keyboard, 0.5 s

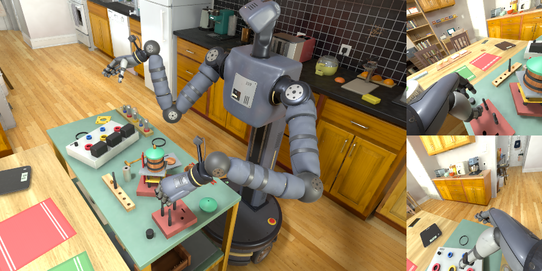R -387 506 1170, -47 68 -56, -77 0 64, 96, tips 15 -12 123, 21 106 124, 4 106 125, -13 107 122, -28 104 102. L -79 660 609, -24 92 30, 91 11 39, 19, tips 15 -23 124, 15 -70 125, 7 -43 74, -10 -41 66, -22 -39 59. Base. Camera 1547, 3 57 82, 100 -6 0

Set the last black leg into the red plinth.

L> a106 f17 w50 i9 e6 x14 thumb 0 -8 -1 index 1 8 -1 middle 0 0 -1 ring 0 1 -1
